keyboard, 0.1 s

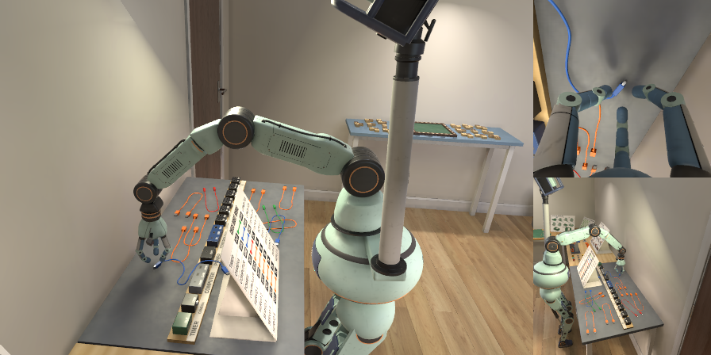R -341 797 1102, 1 100 0, -94 1 34, 34, tips 0 -25 147, 21 13 146, -21 12 147. Base. Camera 843, 2 41 91, 100 -4 0

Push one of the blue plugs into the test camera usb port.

> r6 k1 x1 thumb 0 2 0 index -2 -1 0 middle 1 -1 0
